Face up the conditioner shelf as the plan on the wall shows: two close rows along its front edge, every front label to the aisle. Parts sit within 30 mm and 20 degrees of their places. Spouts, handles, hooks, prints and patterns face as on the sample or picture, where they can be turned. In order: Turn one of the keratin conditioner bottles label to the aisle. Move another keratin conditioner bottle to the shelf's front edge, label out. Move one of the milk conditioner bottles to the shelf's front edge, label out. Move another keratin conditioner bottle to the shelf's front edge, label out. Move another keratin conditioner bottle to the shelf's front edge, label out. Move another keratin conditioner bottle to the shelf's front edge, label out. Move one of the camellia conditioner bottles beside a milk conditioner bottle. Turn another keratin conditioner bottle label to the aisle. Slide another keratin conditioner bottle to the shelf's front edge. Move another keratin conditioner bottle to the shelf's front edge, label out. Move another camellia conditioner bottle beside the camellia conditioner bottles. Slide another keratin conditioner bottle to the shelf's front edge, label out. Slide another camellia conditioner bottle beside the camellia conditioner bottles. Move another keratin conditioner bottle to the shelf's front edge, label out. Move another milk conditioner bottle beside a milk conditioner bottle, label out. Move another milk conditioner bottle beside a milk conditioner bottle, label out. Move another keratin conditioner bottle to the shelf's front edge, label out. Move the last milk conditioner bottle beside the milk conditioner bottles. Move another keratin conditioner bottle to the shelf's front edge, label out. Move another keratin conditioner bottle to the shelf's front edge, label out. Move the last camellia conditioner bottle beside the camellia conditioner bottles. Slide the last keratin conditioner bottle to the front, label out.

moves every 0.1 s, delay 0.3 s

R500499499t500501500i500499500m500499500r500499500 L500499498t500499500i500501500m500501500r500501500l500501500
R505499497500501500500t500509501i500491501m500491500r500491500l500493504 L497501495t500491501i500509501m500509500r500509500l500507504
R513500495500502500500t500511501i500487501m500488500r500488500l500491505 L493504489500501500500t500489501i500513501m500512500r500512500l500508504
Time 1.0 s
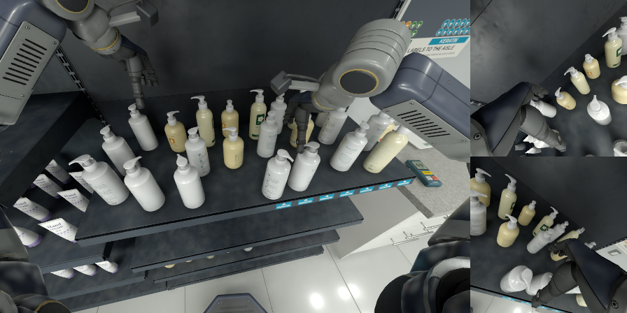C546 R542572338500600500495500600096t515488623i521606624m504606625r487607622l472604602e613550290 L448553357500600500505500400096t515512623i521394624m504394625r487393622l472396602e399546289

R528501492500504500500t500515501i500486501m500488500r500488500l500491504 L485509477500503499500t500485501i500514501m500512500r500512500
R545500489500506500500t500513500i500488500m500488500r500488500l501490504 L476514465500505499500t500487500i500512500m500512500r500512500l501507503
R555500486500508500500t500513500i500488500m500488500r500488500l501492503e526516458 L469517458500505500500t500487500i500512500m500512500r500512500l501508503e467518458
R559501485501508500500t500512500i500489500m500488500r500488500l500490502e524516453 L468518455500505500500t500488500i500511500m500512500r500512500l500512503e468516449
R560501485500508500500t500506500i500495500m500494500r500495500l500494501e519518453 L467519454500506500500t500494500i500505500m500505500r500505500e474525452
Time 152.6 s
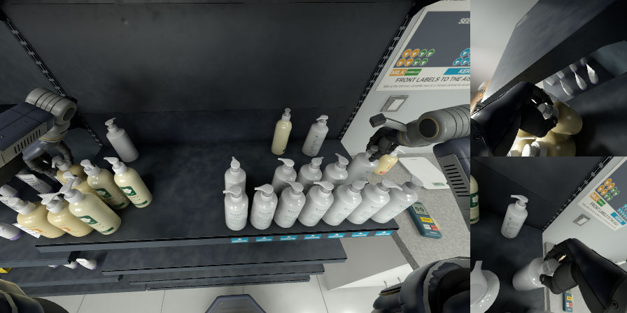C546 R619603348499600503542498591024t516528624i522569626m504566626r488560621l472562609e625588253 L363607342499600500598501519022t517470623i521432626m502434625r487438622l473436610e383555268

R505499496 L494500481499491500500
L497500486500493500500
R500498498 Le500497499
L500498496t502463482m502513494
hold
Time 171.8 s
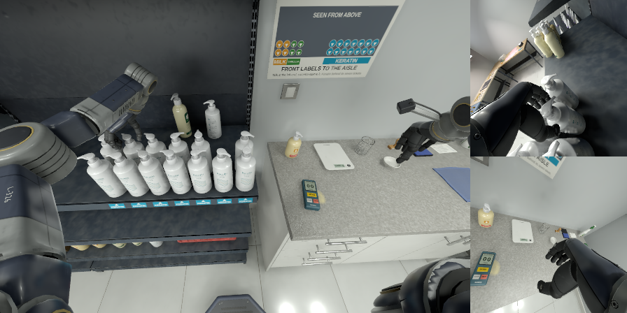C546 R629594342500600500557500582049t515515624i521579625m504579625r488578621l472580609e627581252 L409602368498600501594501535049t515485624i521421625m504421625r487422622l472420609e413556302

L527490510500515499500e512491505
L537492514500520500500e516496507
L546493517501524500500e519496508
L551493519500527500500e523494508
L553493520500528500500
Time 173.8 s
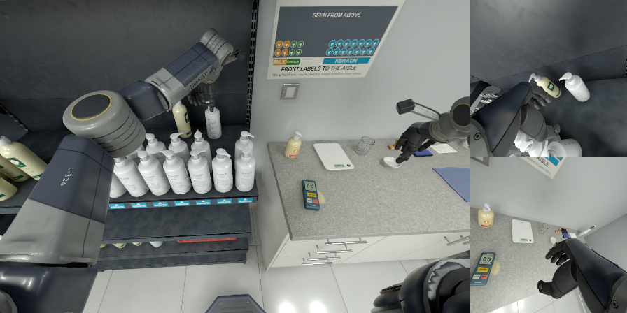C546 R629594342500600500557500582049t515515624i521579625m504579625r488578621l472580609e627581252 L478585396500600500562500421049t515485624i521421625m504421625r487421622l472420609e448546311

L498499498
B505505500
B514515500
B524525500
B531533500
B537540500
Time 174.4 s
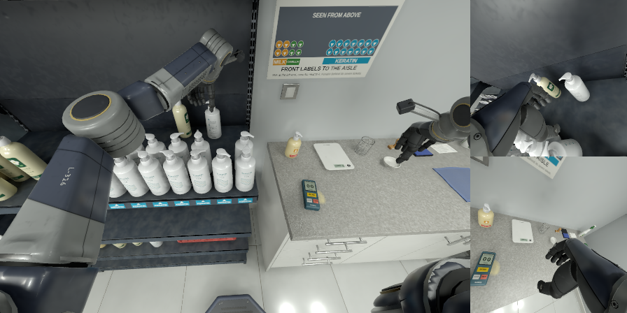C546 R629594342500600500557500582049t515515624i521579625m504579625r488578621l472580609e626581253 L478584396500600500561500421049t515485624i521421625m504421625r487421622l472420609e447547312

B541544500
B541544500
B538541500
B534536500
B527528500
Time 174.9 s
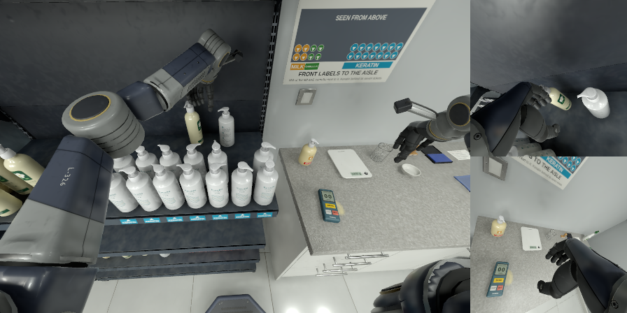C546 R628594342500600500557500582049t515515624i521579625m504579625r488578621l472580609e627581253 L477585397500600499561499421049t515485624i521421625m504421625r487421622l472420609e448547311

B519520500
B509510500
hold
hold
hold
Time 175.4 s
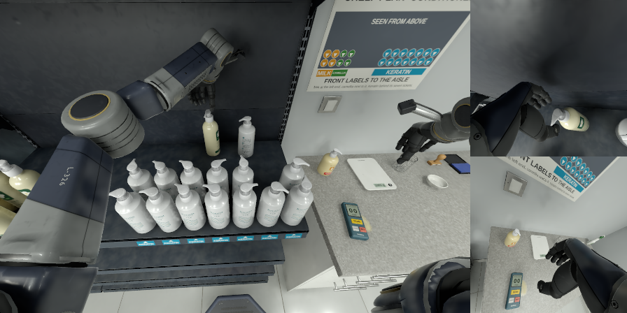C546 R630594341501600500557500582049t515515624i521579625m504579625r488578621l472580609e628581250 L478585395500600499561499421049t515485624i521421625m504421625r487421622l472420609e449546310

hold
hold
hold
hold
hold
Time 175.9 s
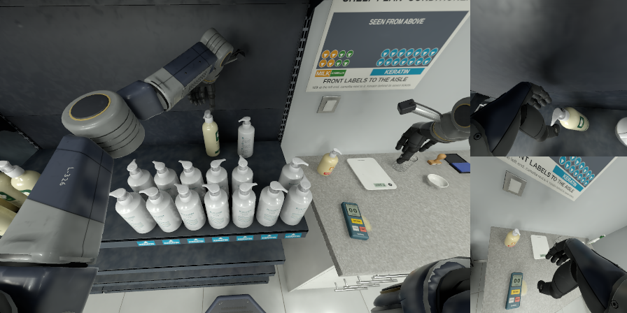C546 R629594342500600500557500582049t515515624i521579625m504579625r488578621l472580609e626582253 L478584396500600500561500421049t515485624i521421625m504421625r487421622l472420609e447546312

hold
L501499496
L500504498
L500511499
L501518499501500500500
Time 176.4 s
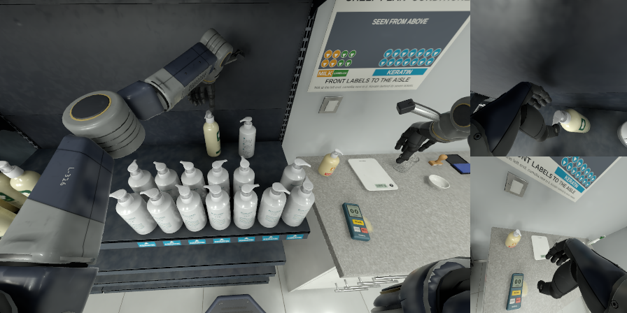C546 R629594341500600500557500582049t515515624i521579625m504579625r488578621l472580609e627581252 L478585396500600500561500421049t515485624i521421625m504421625r487421622l472420609e448546311

R497499500 L501522499
L500521498
L499517497t500496500i500504500m500504500r500505500l500503500
L499513497t500488500i500512500m500512500r500512500l500511500
L499509498t500488500r500513500l500511500
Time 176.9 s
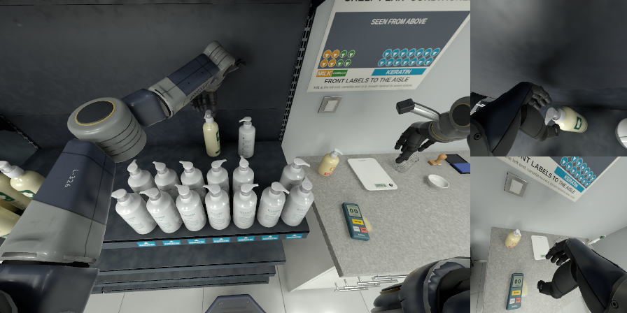C546 R629594342500600500557500582049t515515624i521579625m504579625r488578621l472580609e627581252 L479592396500600500561500421049t515485624i521421625m504421625r487421622l472420609e447550311

L499505498t500489500i500512500m500512500r500513500l500511500
L498502498t500491500i500499500r500506500l500505500
Lt501487496i499507498m500502499r500501500l500503500
Lt503470488i499516494m500506496
Lt505460480i499525491m500511495
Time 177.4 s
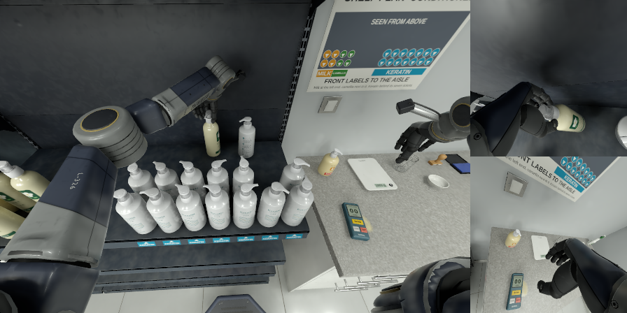C546 R629594342500600500557500582049t515515624i521579625m504579625r488578621l472580609e627581252 L479599396500600501561501421028t515474624i521432626m504432625r487435622l472431609e446554312

L499500498t505462481m500512495
Lt505462481i498527490m501515495r500503500l500503500
L498499498
L495495496500501500500
L491490493500502500500
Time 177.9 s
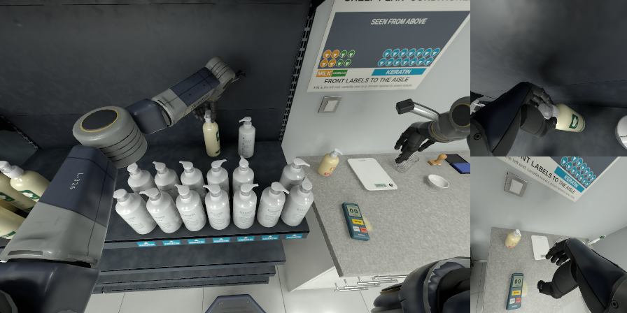C546 R629594342500600500557500582049t515515624i521579625m504579625r488578621l472580609e627581253 L479599396500600501561501421023t515470623i523431625m504432625r487436622l472434609e446554312

L483488488501504500500e475492497
L474489480501507500500e458493492
L462491472501510500500e444495485
L454493466501513500500
L450496464501514500500
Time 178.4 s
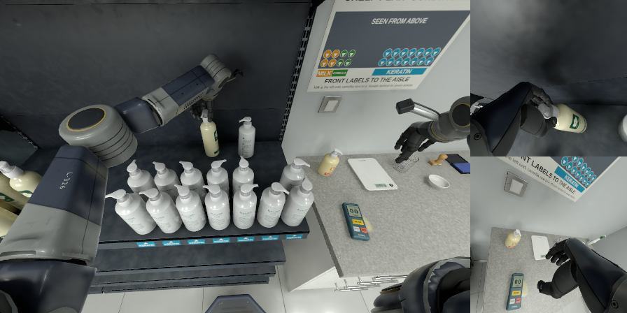C546 R629594342500600500557500582049t515515624i521579625m504579625r488578621l472580609e627581252 L476597393499600501558501419023t515470623i521431625m504432626r487439622l472437609e439552310

L450497464500514500500e441503463
L450497465499514500500e447503458
L450497466500514500500e452508454
L450498465500514500500t504463482i499528490m501516494e457512450
L450498465500514500500e463510446
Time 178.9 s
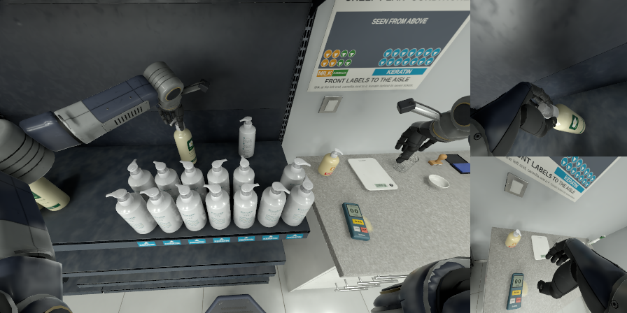C546 R629593342500600500557500582049t515515624i521579625m504579625r488578621l472580609e627581252 L452595377499600503538503407023t515470623i521431625m504432626r487439622l472437609e405552296

L449498465500514499500e470512445
L449497465499514499500e476516446
L450497465500514500500e483514448
L451498465500515501500e489517452
L451498465500515501500e494518457
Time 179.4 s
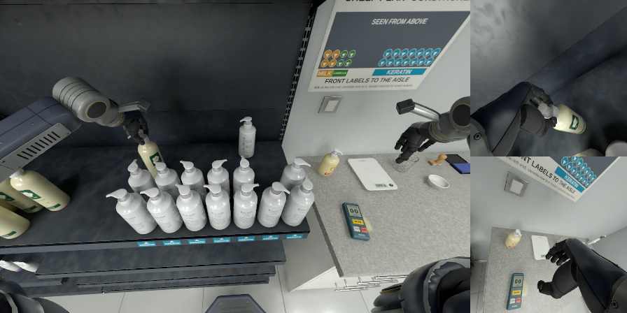C546 R629594342500600500557500582049t515515624i521579625m504579625r488578621l472580609e627581252 L424595359500600503511503401023t515470623i521431626m503432626r487439622l472437609e382558266

L451498465500514500500e497514460
L451498464500514500500t503463481m501516493e500514467
L451497464500515501500e502513474
L451498465500515501500e502507481
L451498465499514500500e501502488
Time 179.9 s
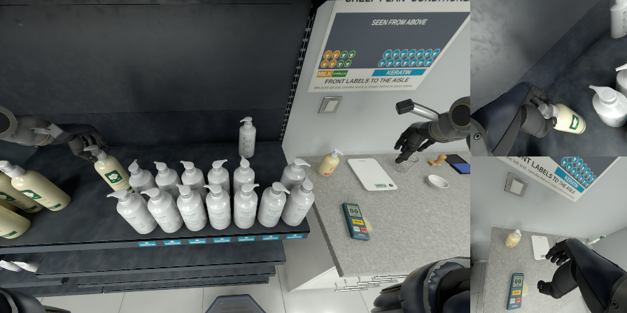C546 R629594342500600500557500582049t515515624i521579625m504579625r488578621l472580609e628581253 L397595340501600503484503401023t515470623i521431626m503432626r487439622l472437609e376567240

L451498466499514500500e501500493
L452498467500514501500e499495500
L457498471500513501500e499493504
L462497475500512501500e498489509
L467497480500510501500e498487512
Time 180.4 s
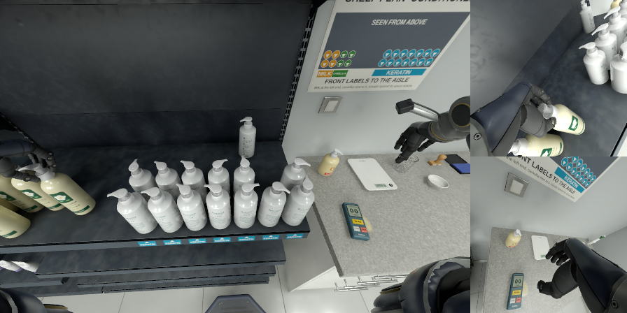C546 R629594342500600500557500582049t515515624i521579625m504579625r488578621l472580609e628581253 L369595321502600502458503409023t514470623i521432626m503432625r487439622l472437609e377572230

L471498483500508501500
L479499488500506501500
L487499492500504501500
L495498495
hold
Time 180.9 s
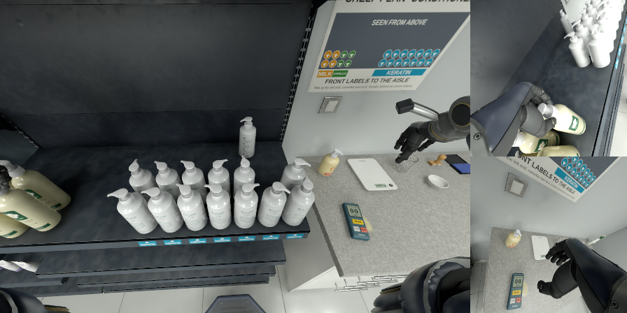C546 R629594342500600500557500582049t515515624i521579625m504579625r488578621l472580609e628581253 L348595309502600502441503420023t514470623i521432626m503432625r487439622l472437609e377567234

hold
hold
hold
hold
hold
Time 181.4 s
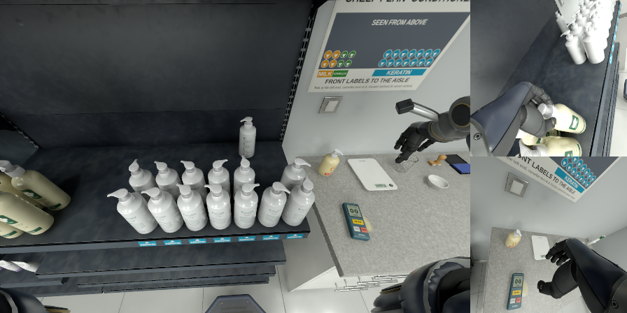C546 R629594342500600500557500582049t515515624i521579625m504579625r488578621l472580609e628581253 L344596307501600502438503422023t514470623i521432626m503432625r487439622l472437609e377566236

L502497499
R498500500 L502499498500500499500
R492500503 L501504497499500498500
R481500509500499500500 L501507497t502480493i500515496m501509497
R467500516 L501506498t501500500i500501500m500501500
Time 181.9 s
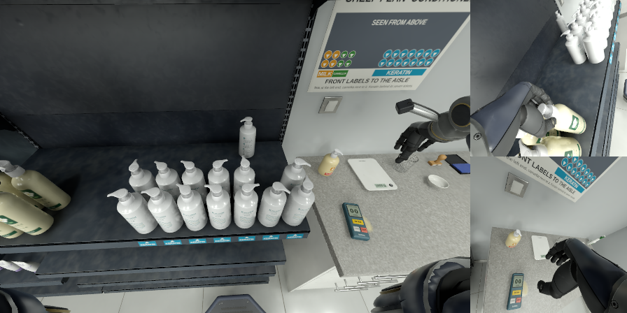C546 R629594342500600500557500582049t515515624i521579625m504579625r488578621l472580609e628581253 L344596307501600502438502422023t514470623i521432626m503432625r487439622l472437609e377566236

R455500521500498500500e494494531 L501502499t500501500i500498500m500498500r500498500l500498500
R449500524e492490536 Lt500502500i499497500m500497500r500497500l500497500
R446499526500498500500 Lt500502500i499496500m500496500r500495500l500495500
R445499526 Lt500509500i500493500m500492500r500489500l500489500
R445499526501498501500 L500500499t500514500i500490500m501491500r501489500l500487500
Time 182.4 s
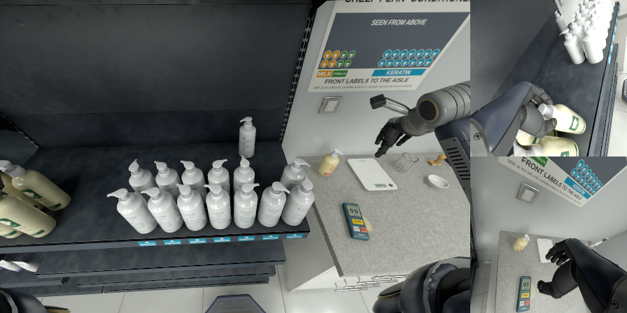C546 R614594349500600500555500583049t515515624i521579625m504579625r488578621l472580609e626580263 L344599307503600501438503422027t514473624i521430626m503431626r487438622l472436609e376567237

R445500525501498501500e476491541 Lt501512500i500495499m501494499r500489500l500488500
R446500525500498500500e472489541 L501496498t501505500r500493499
R447499525500498500500e468489540 L501489498i500501500
R446499525500498500500e464490538 L501480498499500501500
R446499525501498500500e461490535 L503472498499499502500r500499500
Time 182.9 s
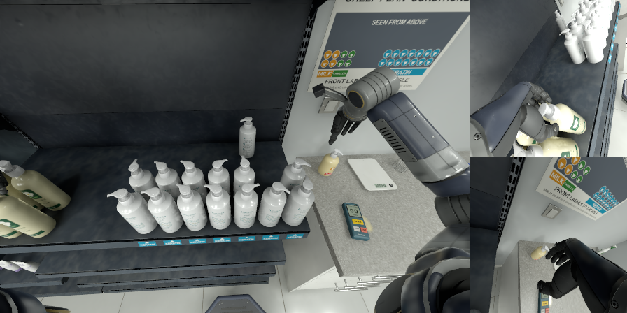C546 R584594364500600500553500585049t515515624i521579625m504579625r488578621l472580609e616576286 L344599307503600501438503422049t514485624i521420626m504421626r488425622l472422610e377567237

R447499525501498500500e459490531 L505472497500496502500
R447499525e455490528 L507479495500492501500
R447500525500498501500e452489525 L509487492499486501500
R446499525 L513492488499479500500e504505465
R450499523501498500500 L516495487500476500500e506508462
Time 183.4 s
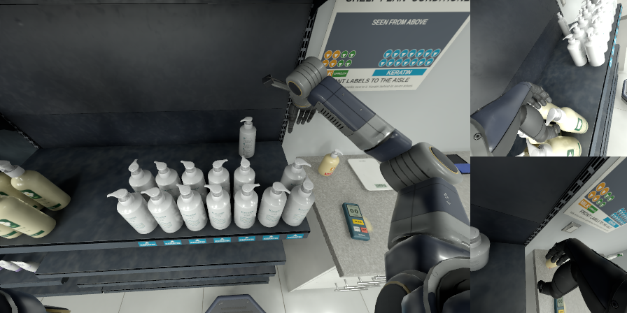C546 R553594379501600500550500587049t515515624i521579625m504579625r488578621l472580609e596569306 L345589306501600500440501420049t515485624i521421626m504421625r487421621l472419610e376562236

R457499520 L516496488501478500500e507507467
R468500516501499500500 L513496491501482500500e506505477
R480499510 L510497494500488499500e504503487
R490500505 L507498497500494500500e502501494
L504499499500498500500e501498497
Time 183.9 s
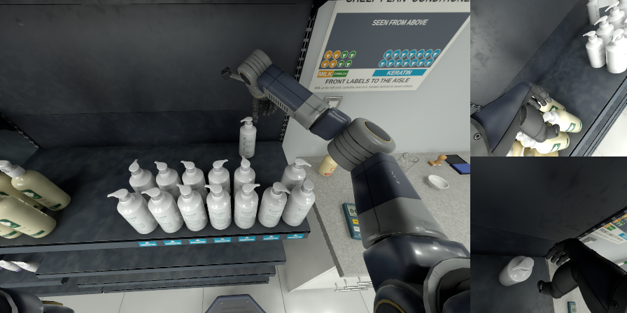C546 R525594393501600499547500588049t515515624i521579625m504579625r488578621l472580609e568563317 L351585301500600500473500404049t515485624i521421626m504421625r487421621l472419610e379564218

Le500498500
L501499498
hold
hold
R502499499500499500500
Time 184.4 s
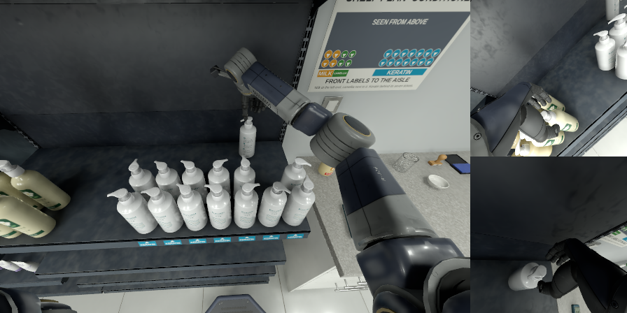C546 R518594396500600500547500589049t515515624i521579625m504579625r488578621l472580609e560561318 L353584300500600500485500401049t515485624i521421626m504421625r487421621l472419610e381564213

R503499499 L501499499
R503499498 L501499499
hold
hold
R501504498
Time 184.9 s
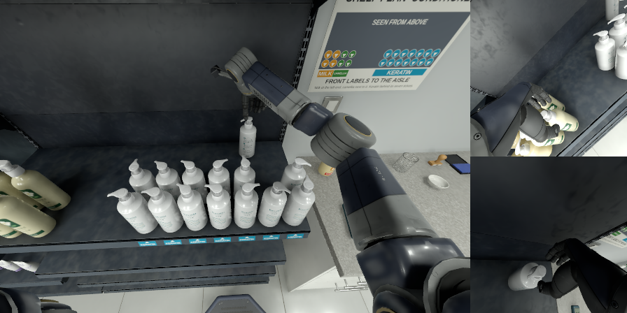C546 R519594396501600500546500589049t515515624i521579625m504579625r488578621l472580609e561561318 L353584300500600500485500401049t515485624i521421626m504421625r487421621l472419610e381564213

R500509498500500501500
R501516499
R501520499
R501519499
R501517498t500505500i500496500m500496500r500496500l501496500
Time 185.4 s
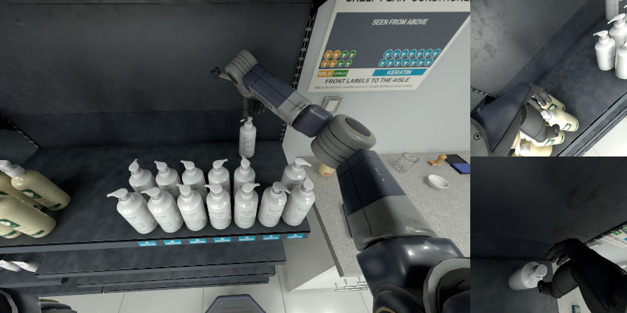C546 R518596396500600500546500589049t515515624i521579625m504579625r488578621l472580609e561563318 L353584300500600500485500401049t515485624i521421626m504421625r487421621l472419610e381564214

R501513498t500513500i500488500m500488500r500488500l501488500
R501509498i500488500 L501499498
Rt500511500i500487500m500488500r500488500l500489500
Rt500501500i500498500m500499500r500495500l500495500
Rt502515496i499491497m501498499
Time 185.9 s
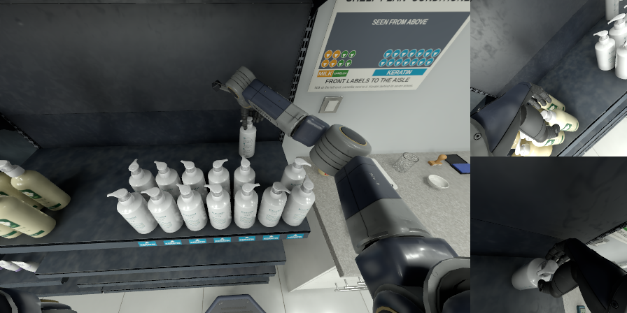C546 R518606396500600500546501589040t515519624i521575626m504575625r488574621l473576609e562568317 L353584300500600500485500401049t515485624i521421626m504421625r487421621l472419610e381564213

R501501498t504532487i499483493m501495496
Rt505542479i499476490m501490495
R502500499t505540481i499475491
Rt504532486i499476492m500488496r500498500l500498500
R502499499t503526490i498478494m500489497
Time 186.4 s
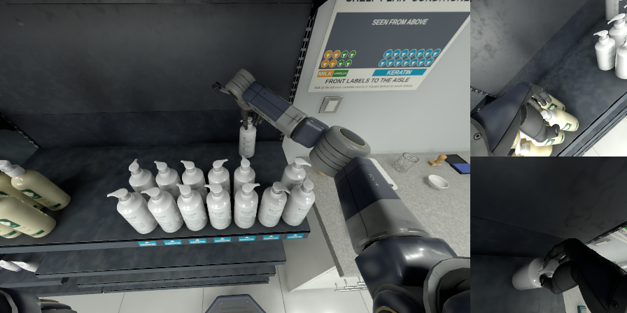C546 R518607396500600500546500589026t515527624i521569625m504567625r488564621l473566609e562569317 L353584300500600500485500401049t515485624i521421626m504421625r487421621l472419610e381564214

R503495498501498500500t503528489i498477493
R503490496501495500500t503528489i498478494
R503488492501489500500t503529488i499477493
R504488487501483500500t504534485i499475492m501489496
R506491481501476500500t505537482i499473490m501487495e534506492
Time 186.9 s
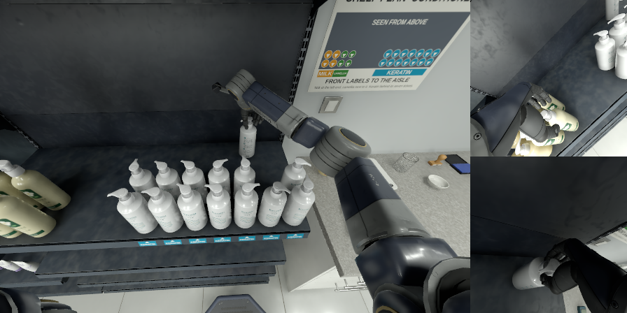C546 R518606396500600500545500589025t515529624i521570626m503568625r488562621l473564609e563569317 L353584300500600500485500401049t515485624i521421626m504421625r487421621l472419610e381564214

R507493478502471501500t505539481i499472490e539508489
R508496478501468501500t505541480i498470489m501484495r500498500l500498500e538511486
R507498479500468501500m501484494e531512486
R507498479500468500500e526512486
R506498478500468500500e522512486
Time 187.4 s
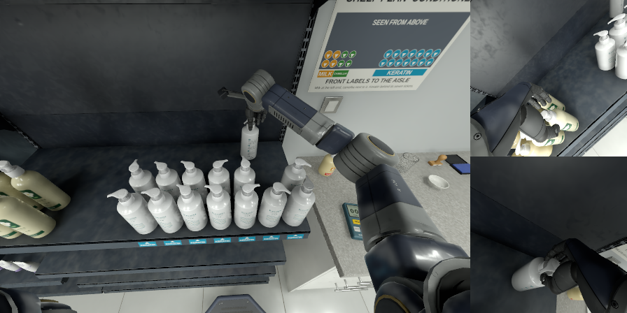C546 R520603389500600502509498600024t515529623i523569626m503567625r488562621l473564609e579572313 L353584300500600500485500401049t515485624i521421626m504421625r487421621l472419610e381564213

R506497478500468500500e519509487
R507497478500467500500e514508489
R507497478500467500500t506540480m502485494e509508492
R507498478500468500500t505539481e506506494
R508498479500468500500e503504497
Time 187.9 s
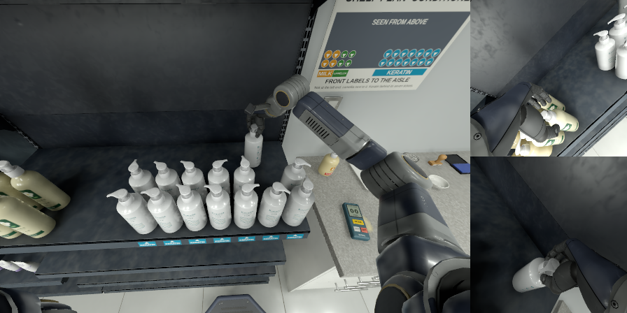C546 R523603377498600502450498586024t514529624i520570626m502567625r488560621l473562609e593579305 L353584300500600500484500401049t515485624i521421626m504421625r487421621l472419610e380564213

R507498479500467500500e500502499
R507499478500467500500e497500502
R506498478500468500500t504538482m503486494e495498504
R506498478500468500500e493496506
R506497478500468500500e492494507
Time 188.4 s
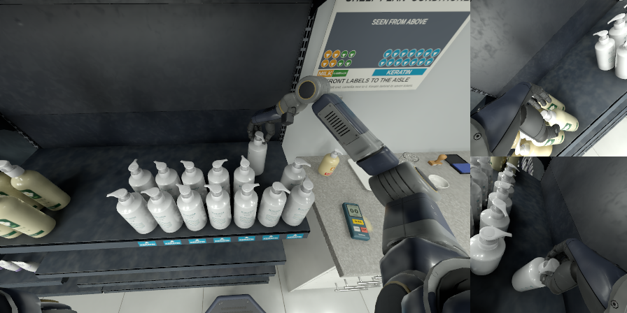C546 R526603366498600501409497541024t515529624i520570626m502566625r488560621l473562609e597582302 L353584300500600500485500401049t515485624i521421626m504421625r487421621l472419610e380564213

R506498477500468500500e491494508
R506498478500468499500e489493509
R506498478500467499500e489491509
R505498478500467500500e494483508
R505498478500468500500e499474507
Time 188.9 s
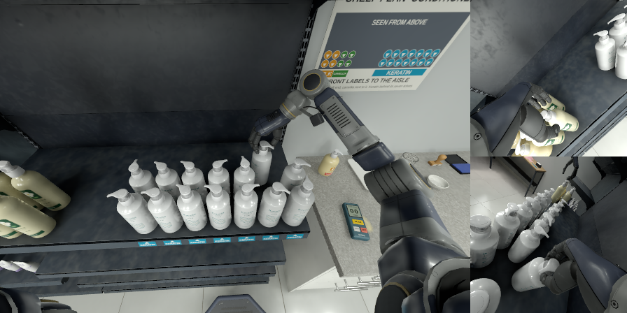C546 R529603355497600499402497480024t515529624i520570626m503567626r488560621l473562609e594581304 L353584300500600500485500401049t515485624i521421626m504421625r487421621l472419610e380565213

R506497478500469500500e500470506
R505498480500472500500e498474505
R504499483500476500500e496477505
R503500488500483500500e497483503
R502500492500490500500e497492502
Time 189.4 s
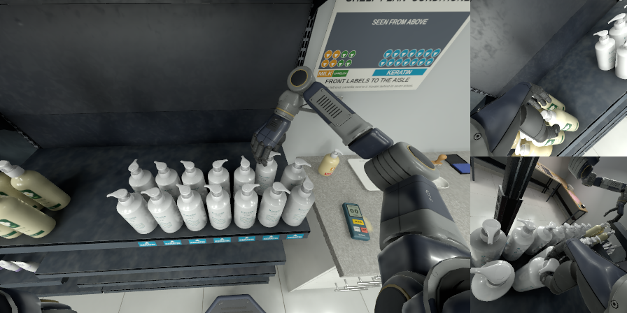C546 R531603343499600499432498427024t515529624i520569626m503567626r488560621l473562609e592571308 L353584300500600500485500401049t515485624i521421626m504421625r487421621l472419610e380564213

Re497496502
hold
hold
hold
R503502499499500500500 Lt500508501i500492500m500492501r500491500l500491499
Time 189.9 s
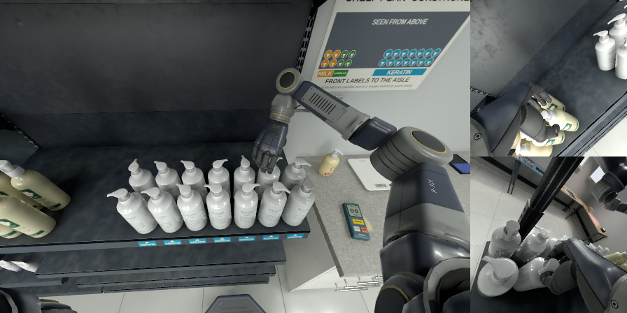C546 R532604338499600498455498411024t515529624i520569626m503567626r488560621l473562609e592564309 L353584300500600500485500401049t515485624i521421626m504421625r487421621l472419610e380564213

R504507500498500500500t502530489i500477493m501489496e497498502 Lt500515501i500484500m500485501r500484500l501488498
R503507500t500511498i500492499m500496499e499493501 Lm500486500
R502503500t500499500i500501500m500501500r500501500l500501500e499493501
R502501499t500498500i499503500m500502500r500503500l500503500 Ll500497499
Rt501497499i499503499m500503499r500504500l500504500
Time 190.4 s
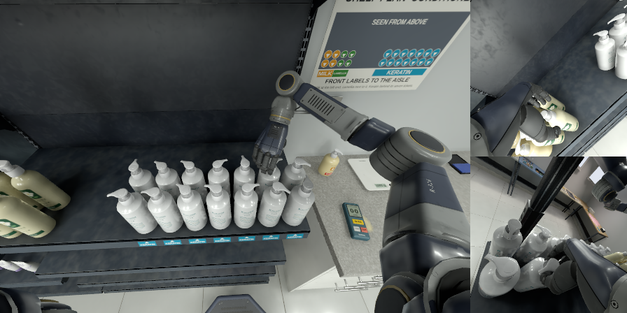C546 R533606338499600496455497411024t515529624i521569626m503567626r488560621l473562609e591564309 L353584300500600500485500401063t515492625i521414626m504414626r487413622l472412609e380564213

Rt500496500i499504500m500504500r500505500l500505500
Rt501487500i499510499m501512500r500511500l499516500 Ll500498499
Rt500489500i500508499r500512500l500513500
R501499498t500493500i500503499m501506499r500512500l500511499
R501493498i501499500e499493501 Ll500501500
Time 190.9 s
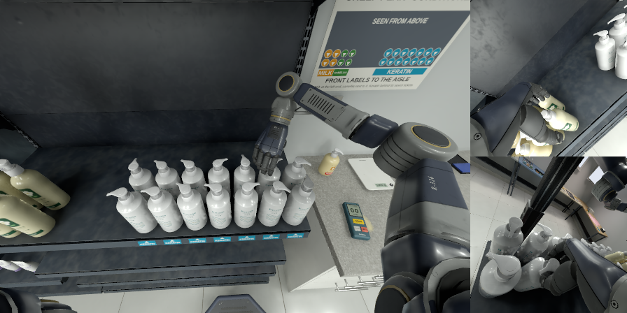C546 R533606339499600496455496411032t515525624i521573626m503570625r488564621l473566609e592561309 L353583300500600500485500401080t515500625i521406626m504406625r487405621l473406607e380564214

R501484498501500500500t500496500i501502500m500502500r500508500l500506500e499487501 Ll500501501
R502476498502501500500t500488500i500511500m500511500r500514500l501509500e501483499 Ll500502501
R504471498502503500500t500485500i500515500m500515500r500516500l501511499e503477497
R507475496502507499500m500512500e509479493 Ll500499500
R511483494501513499500i500505500l500504499e517484488
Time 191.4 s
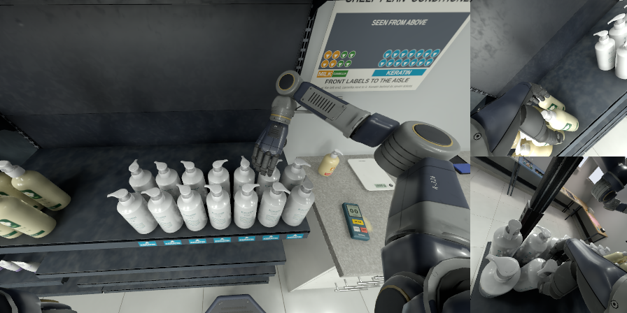C546 R533604339499600497455497411050t515514624i521580625m504579625r488579621l472581609e592560309 L353585300500600500485500401080t515500625i521406626m504406625r487405621l473405607e380565213

R518491492501521500500l499504499e528491480
R523495490500527500500e536497472
R526495488500530501500
R526495488500531501500
R526495488500532500500
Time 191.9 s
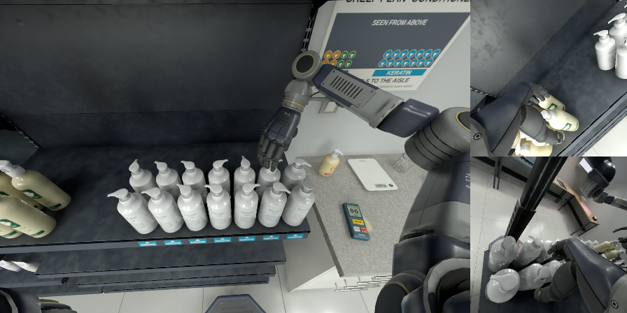C546 R538593337501600500437500422079t515500624i521594625m504594625r488595621l473593608e601550303 L353584300500600500485500401080t515500625i521406626m504406625r487405621l472404607e381564214

R526495488500532500500
R525495488500532500500
R525495488500532500500e522492452
R526495489500532500500e517488451
R526495488500532500500e513489450
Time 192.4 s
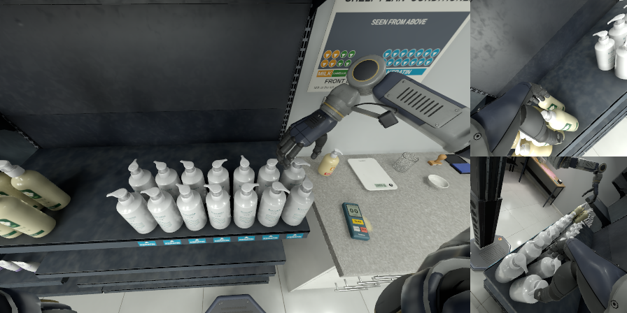C546 R551590331500600500404500472080t515499624i521594625m504594625r488595621l472594607e620550281 L353584300500600500485500401080t515500625i521406626m504406625r487405621l472404607e380564214

R525495488500532500500
R526495488500532500500
R526495488500532500500e503500455
R525495489500531500500e501504460
R525495489500531500500e499505462
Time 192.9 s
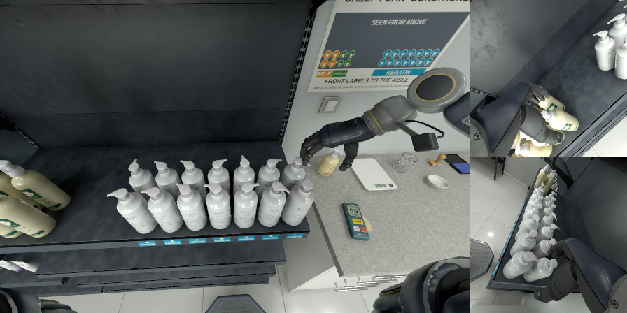C546 R565588325500600500406500533080t515499624i521594625m504594625r488595621l472594607e629545254 L353584300500600500485500401080t515500625i521406626m504406625r487405621l472404607e380564214

R525495489500531500500e496500463
R522496489500528500500e495501470
R518496491500523500500e497507480
R512498493500516500500e499509489
R508499496500510500500e500507494
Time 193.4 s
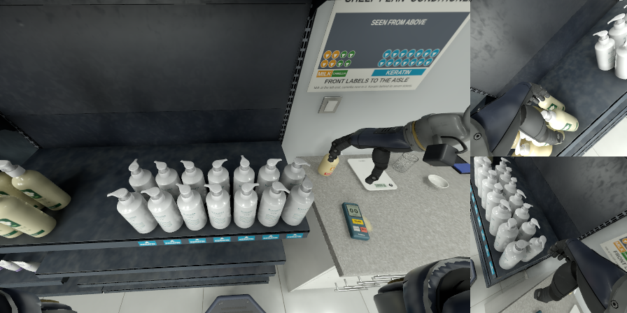C546 R579585320500600500441500581080t515499624i521594625m504594625r488595621l472594607e629545231 L353584300500600500485500401080t515500625i521406626m504406625r487405621l472404607e380564214

hold
hold
hold
R501499499500500500500
hold
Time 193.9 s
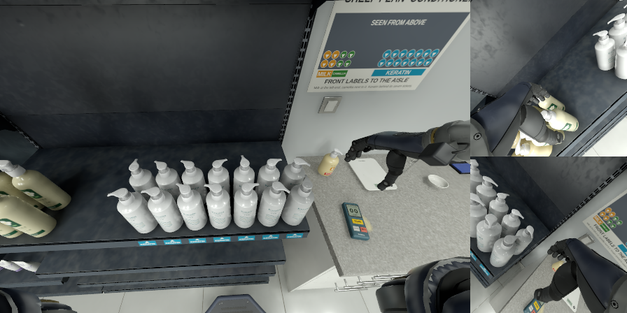C546 R585584317500600500466500594080t515499624i521594625m504594625r488595621l472594607e628549224 L353584300500600500485500401080t515500625i521406626m504406625r487405621l472404607e380564215

Re502509505
R500500498e504519509
Re504521509
hold
hold
